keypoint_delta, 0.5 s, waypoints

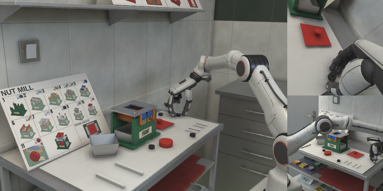R 195 501 1461, -1 100 0, -100 -1 -7, 31, tips 21 40 176, 33 92 178, 9 93 177, -14 57 94, -30 55 85. Base. Camera 530, 0 27 96, 100 -2 0

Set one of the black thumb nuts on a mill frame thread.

R500501500478500498521500501t500506500i500492500m499493501r500500499l500500500 B500500500
